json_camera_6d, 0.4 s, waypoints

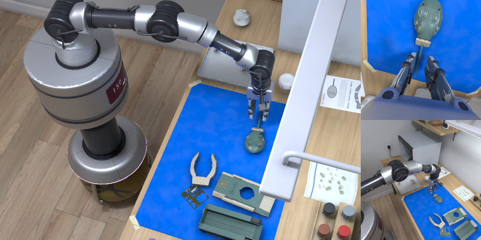R 277 -31 1922, 8 55 83, -96 -17 21, 31. Camera 1657, -8 -55 -83
{"arm": {"position": [0.277, -0.031, 1.922], "rotation": [-0.257, 0.814, -0.521, -0.963, -0.172, 0.207], "gripper": 0.031}}

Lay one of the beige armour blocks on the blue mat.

{"arm": {"position": [0.216, -0.170, 1.991], "rotation": [-0.361, 0.793, -0.491, -0.929, -0.260, 0.263], "gripper": 0.031}}
